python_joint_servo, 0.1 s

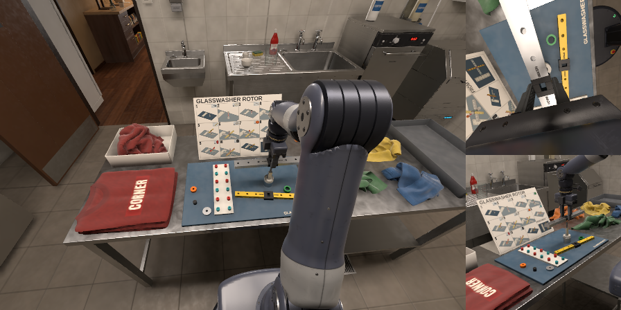R joints 7 33 83 0 64 83, 520 -58 157, 1 0 -100, -100 1 -1, 36. Torso joints 527. Base. Head -6 45. Camera 22 146 706, 70 -7 -71, -10 -100 0
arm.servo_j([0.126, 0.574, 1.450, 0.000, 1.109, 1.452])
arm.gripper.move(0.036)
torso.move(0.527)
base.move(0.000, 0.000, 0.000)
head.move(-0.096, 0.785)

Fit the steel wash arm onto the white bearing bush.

arm.servo_j([0.126, 0.575, 1.475, 0.000, 1.085, 1.451])
arm.gripper.move(0.000)
